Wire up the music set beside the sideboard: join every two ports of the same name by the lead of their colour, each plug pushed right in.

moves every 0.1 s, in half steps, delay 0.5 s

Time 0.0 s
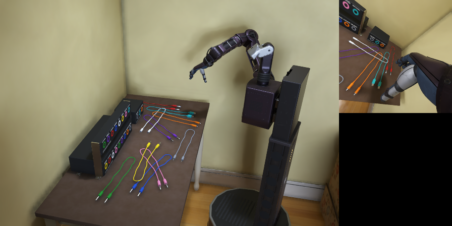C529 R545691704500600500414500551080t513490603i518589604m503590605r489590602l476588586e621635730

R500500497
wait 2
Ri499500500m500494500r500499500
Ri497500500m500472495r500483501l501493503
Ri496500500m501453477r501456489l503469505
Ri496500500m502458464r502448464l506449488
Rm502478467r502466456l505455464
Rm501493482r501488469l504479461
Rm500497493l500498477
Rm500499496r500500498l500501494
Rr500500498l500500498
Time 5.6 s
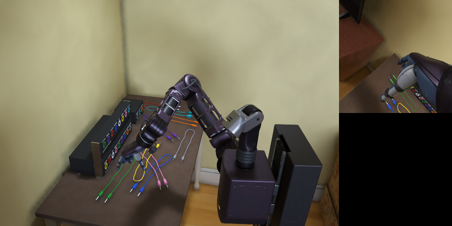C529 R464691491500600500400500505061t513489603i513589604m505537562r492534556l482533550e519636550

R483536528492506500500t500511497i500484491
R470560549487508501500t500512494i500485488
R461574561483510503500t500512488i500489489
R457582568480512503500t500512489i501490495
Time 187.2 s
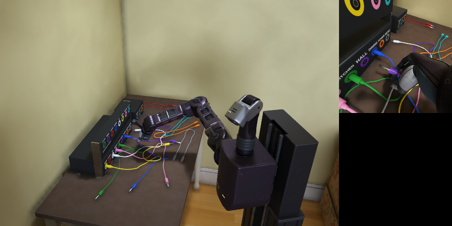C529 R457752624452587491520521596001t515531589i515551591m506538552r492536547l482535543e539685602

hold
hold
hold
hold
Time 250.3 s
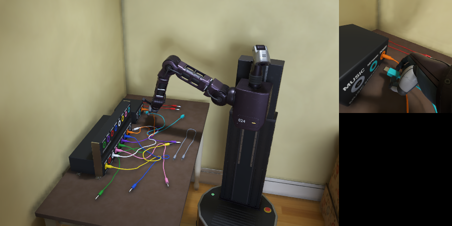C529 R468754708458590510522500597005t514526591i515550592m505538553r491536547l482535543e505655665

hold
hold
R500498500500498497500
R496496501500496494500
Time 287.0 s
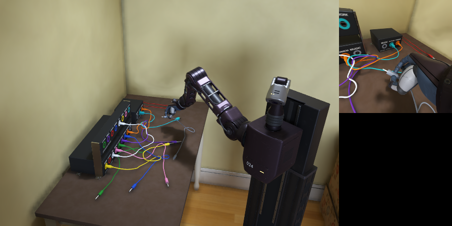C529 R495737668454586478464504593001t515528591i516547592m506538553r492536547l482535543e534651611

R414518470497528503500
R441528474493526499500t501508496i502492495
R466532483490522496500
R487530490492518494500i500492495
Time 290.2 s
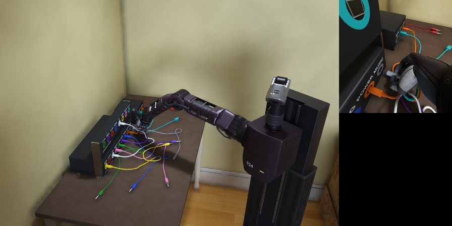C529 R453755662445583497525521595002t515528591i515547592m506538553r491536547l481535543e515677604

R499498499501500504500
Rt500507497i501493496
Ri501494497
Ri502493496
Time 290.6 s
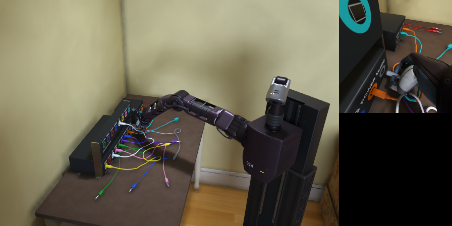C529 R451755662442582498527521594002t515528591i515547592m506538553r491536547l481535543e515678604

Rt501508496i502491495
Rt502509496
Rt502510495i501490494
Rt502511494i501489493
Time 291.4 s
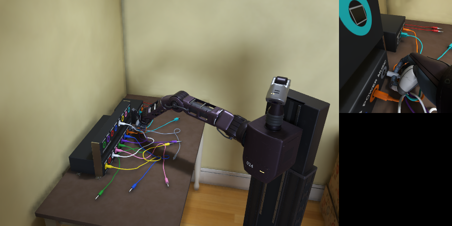C529 R450755663440580499527521594002t514528590i516547592m506538553r491536547l481535543e514679604

Re518506521
Re517508523
Re515510521
Re518510521
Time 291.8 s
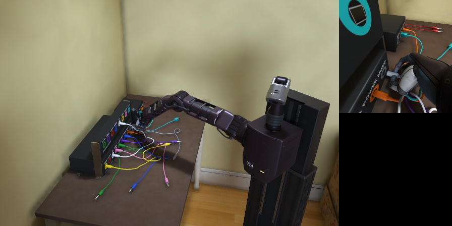C529 R450755663440580499527521594002t514528590i517547592m506538553r491536547l481535543e515679604

Rt501510495i500490494e521514524
hold
Re515516518
hold
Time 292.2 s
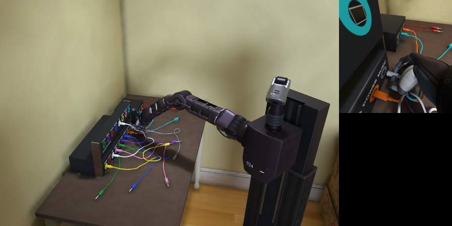C529 R450755663440580499527521594001t514528591i517547592m506538552r491536547l481535543e518679608

Re517516517
Rt502511495i501489494m500500501
R499500493500502500500t503518489i502482487r500499501l501500501e508514509
R500498492500506500500t504524484i505478481e504510504
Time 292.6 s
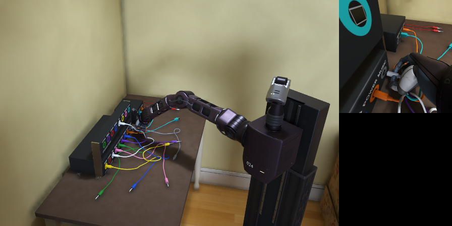C529 R450755663440580499527521594001t514528590i517547592m506538552r491536547l481535543e521680611

R496498493501506501500t504521486i505480484r500500499l501500500
R493498496501506501500t504524484i506477481r500501499l500500499
R489498497500506500500t504526481i506476478
R487498499500508500500t505527480i507475477
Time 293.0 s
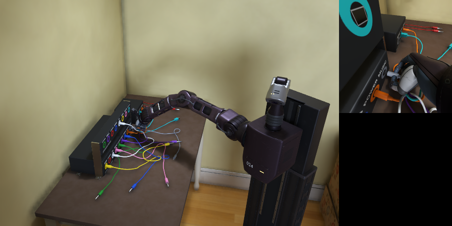C529 R450754663440580499527521594001t514528590i515547593m506538553r491536547l481535543e523681614

R487498499500506500500i507474477m500500499
R486498500501506501500
R484498499500506500500i507473476
R484500499500508500500
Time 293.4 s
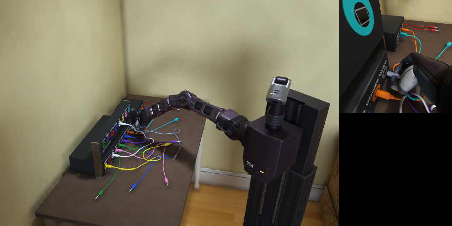C529 R450754662440580502531521593001t514529591i515548593m506538553r491536547l482535543e524683615

R484498499500506500500
R484498499501506501500
R484498499500508503500
R484498499500512503500
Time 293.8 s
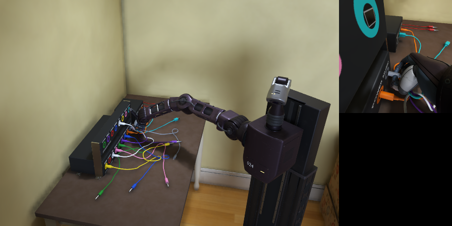C529 R448754663440580505535520592000t512530590i515549593m506538552r491536547l482535543e523688615

R486498500501506501500
R489496500501494501500t510523484i508471475
R490498501501486501500
R490500501499484501500
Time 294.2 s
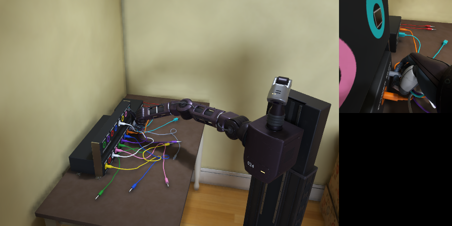C529 R447754663441580508539520590000t510532589i515550594m506538552r491536547l481535543e523694613

R493500501
R496500499
R497500497501500501500
hold
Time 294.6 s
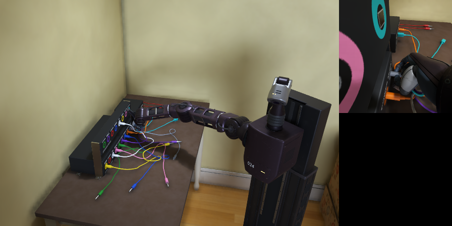C529 R446754663441580509541520589000t509533588i515551594m506538552r491536547l481535543e522698612

hold
hold
hold
R500498497t509521485i507473477m500500501
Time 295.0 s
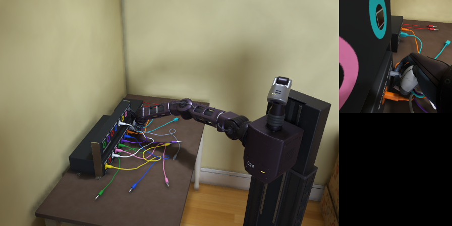C529 R446754663440580505536521591000t509533588i515551594m506538552r491536547l481535543e523694613

R506498497t507512493i504482486m500499504r500500501l501499502
R507498496t505497500i501498495m500499507r500498505l500499503
Rt504489503i499507498m499501507l500498506
Rt504488503i499509499m499500505l500499505
R504492496t501491502i498509500m500500504r500500502l500500504
R511476497501494499500t500497500i499503500m500500501r500500503l501500503
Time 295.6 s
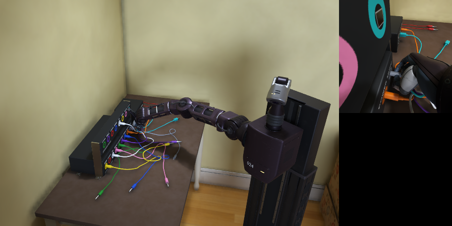C529 R446754663440580506537521591000t509533588i515550594m506538552r491536547l482535543e523692614

R520456497506488497500m500500501r500500502l501500503
R530432499510482496500r500500502l501500501
R538422502514476492500i500499500
R552420505517474489500r500499501l500500499
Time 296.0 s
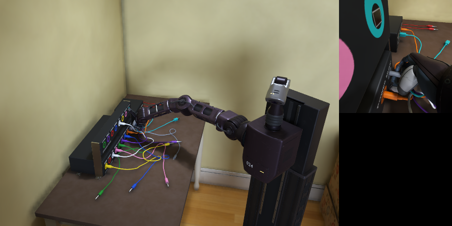C529 R447754662440580506536521591010t514523591i515555591m505537560r491534552l482533548e523689614

R571424503518474485500
R592442496514480480500e524398468
R605456492510490479500e524410465
R598450488506496483500e527420465
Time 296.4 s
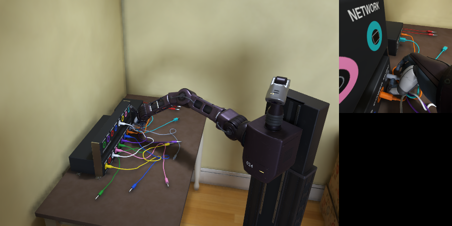C529 R450747662441581504530517594015t514520591i514559591m505537562r491534555l482533551e524676614

R576436489504500487500
R545434492503500492500
R517444494500500494500
R503468497
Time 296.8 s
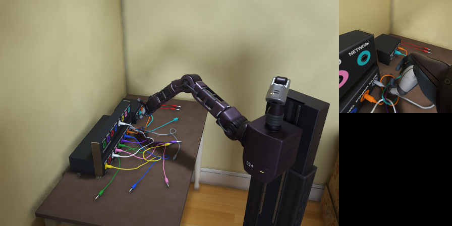C529 R462733663448585504515504599014t514520591i514558591m505537562r492534556l482533550e528655609

hold
R500498497
hold
hold
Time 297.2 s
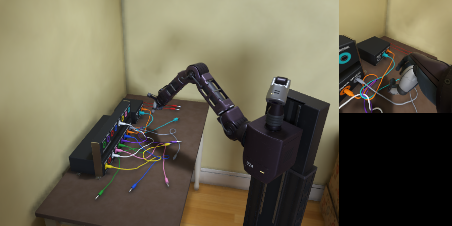C529 R478722662455589507514500599014t514520591i514558591m505537562r491534556l482533550e534640602

R500496497
R500488497e497492500
R500476497e496478501
R501460499e496464501
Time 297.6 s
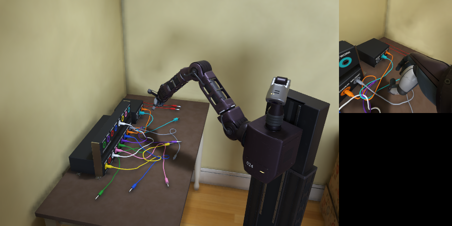C529 R478718662457590506514500599014t514520591i514558591m505537562r491534556l482533550e537638602

R501450499e501456504
R501440499e507450504
R500440497e506450503
R500446497e503454503
R500456497e497458503
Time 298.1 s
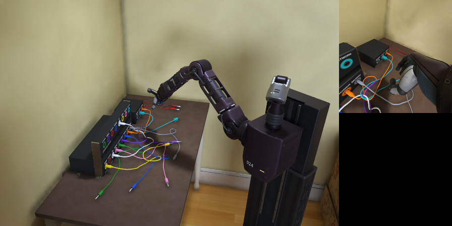C529 R478716662457590506514500599014t514520591i514558591m505537562r491534556l482533550e537636602

R500454497e500456503
R503452497e500456503
R503454497e500456503
R503452497e499456501
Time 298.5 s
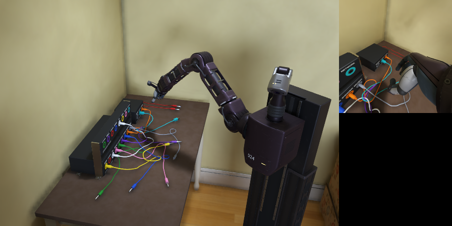C529 R478705662457590506514500599014t514520591i514558591m505537562r491534556l482533550e537626602

R500454497e497458503
R500452497e500456503
R500454497e499458504
R500454497e500458503
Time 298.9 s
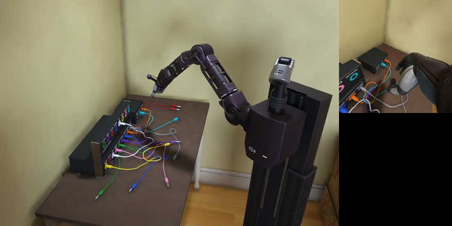C529 R478696662457590506514500599014t514520591i514558591m505537562r491534556l482533550e538617602

R500456497e497460503
R501462499e494462503
R503472497e490468501
R503484497
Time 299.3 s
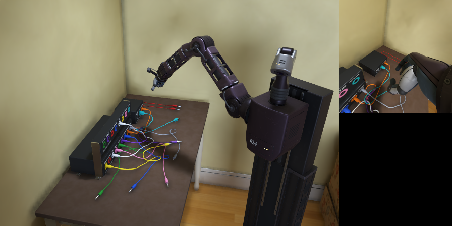C529 R478687662457590506514500599014t514520591i514558591m505537562r491534556l482533550e538607602

hold
R500500497
hold
hold
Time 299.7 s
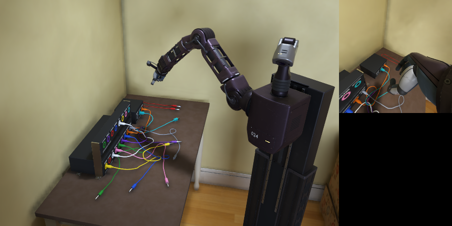C529 R478678662457590506514500599014t514520591i514558591m505537562r491534556l482533550e537599602

hold
B499499501
B494497507
B486492516
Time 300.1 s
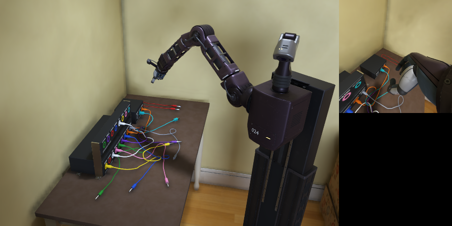C529 R478677662457590506514500599014t514520591i514558591m505537562r491534556l482533550e536596602

B478487526
B470481534
B463477543
B456472551
B452469557
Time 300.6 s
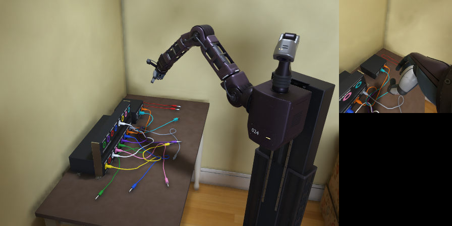C529 R478677661457590506513500599014t514520591i514558591m505537562r491534556l482533550e536596602

B447466562
B444463567
B442462570
B441461571
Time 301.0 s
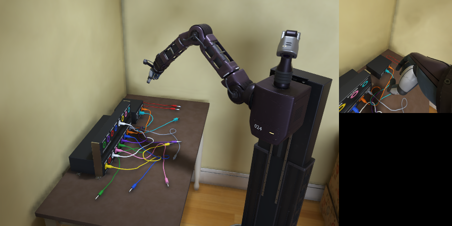C529 R471677661456590502504500600014t514520591i514558591m505537562r491534556l482533550e535597608

B439460572
B440460571
B443462568
B446465565
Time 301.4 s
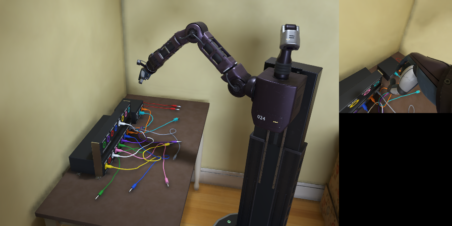C529 R459677658457590494486500599014t514520591i514558591m505537562r491534556l482533550e531597617

B449467561
B454471554
B460475546
B467480538
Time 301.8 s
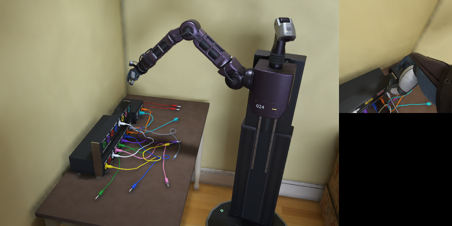C529 R445677652459590485466500594014t514520591i514558591m505537562r491534556l482533550e524597627

B474484531
B482489522
B491494511
hold
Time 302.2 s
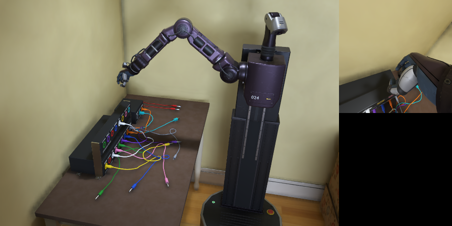C529 R434677645462590478450500586014t514520591i514558591m505537562r491534556l482533550e517596634

hold
hold
hold
hold
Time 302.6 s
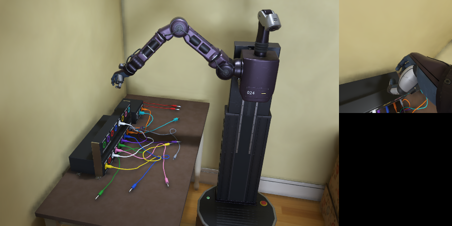C529 R429677641465590474442500581014t514520591i514558591m505537562r491534556l482533550e513596637

hold
hold
hold
R503500497500498500500
